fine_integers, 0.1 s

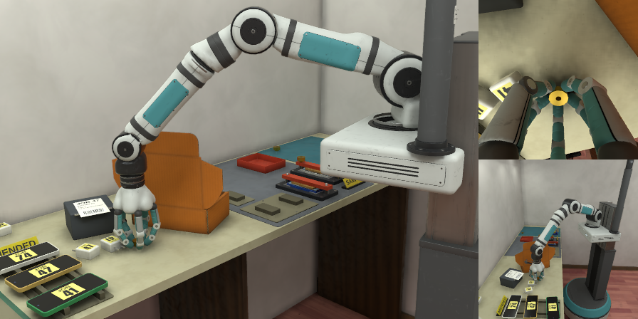R 617 328 14, 0 0 -100, -100 1 0, 26, tips 0 -20 148, 20 -6 148, 13 17 148, -13 17 148, -20 -6 148. Base. Camera -323 1235 600, 54 -79 -28, -83 -56 -3
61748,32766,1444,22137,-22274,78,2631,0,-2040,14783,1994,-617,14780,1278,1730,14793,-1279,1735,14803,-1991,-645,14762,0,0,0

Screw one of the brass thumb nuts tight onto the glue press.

61760,32775,1439,22136,-22272,79,968,0,-1140,14283,794,-217,14080,478,730,14093,-479,635,14103,-791,-245,14062,19,1,1
